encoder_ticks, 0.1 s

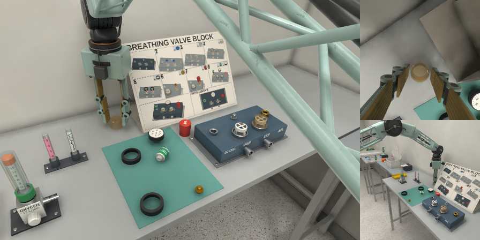R joints 1 63 56 0 61 39, 1062 -21 35, 0 0 -100, -64 -77 0, 54. Torso joints 145. Base. Camera 367 147 512, 70 -43 -57, -50 -86 4
2061,2765,2685,2048,2742,2489,54,145,0,0,2048

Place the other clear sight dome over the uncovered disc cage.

2061,2765,2685,2048,2742,2489,38,145,0,0,2048
